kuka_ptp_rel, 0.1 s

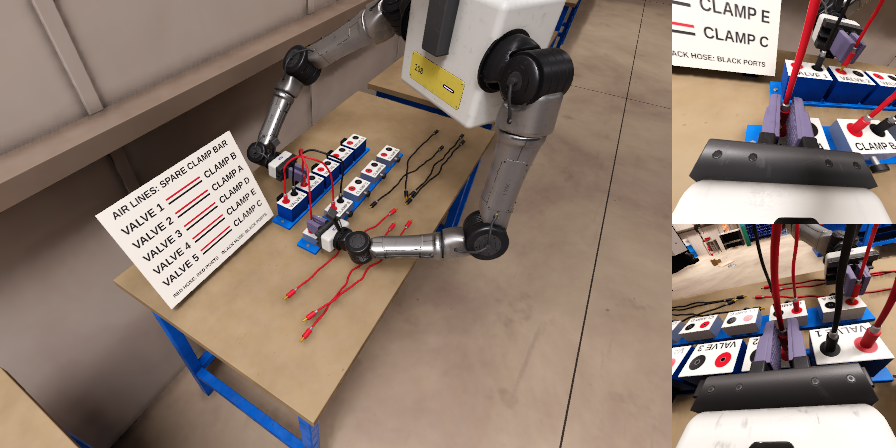R joints 49 42 -98 64 -21 86 -134, 378 -220 109, -53 84 -9, 85 53 0, 12. L joints 4 13 -38 82 115 -31 73, 422 -24 78, 42 -90 -9, -91 -42 -1, 12. Torso joints 552. Base. Camera 716 713 885, -31 -63 -71, -90 44 1

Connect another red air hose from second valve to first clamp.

R: PTP_REL {A1 -0.12, A2 -0.09, A3 0.01, A4 -0.28, A5 -0.03, A6 0.13, A7 -0.15}
R: GRIP(0.2)
L: PTP_REL {A1 -0.06, A2 -0.18, A3 0.12, A4 -0.29, A5 0.09, A6 -0.17, A7 -0.33}
L: GRIP(0.4)
